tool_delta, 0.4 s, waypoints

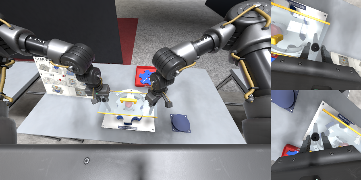R 106 478 248, 0 100 0, -79 0 -62, 36. L -193 478 271, 0 100 0, -100 0 1, 36. Base. Head 0 54. Camera 640, 0 81 58, 100 0 0

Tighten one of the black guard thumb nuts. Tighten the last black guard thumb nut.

R501500500500500434500 L500499499500500435500 B500500499
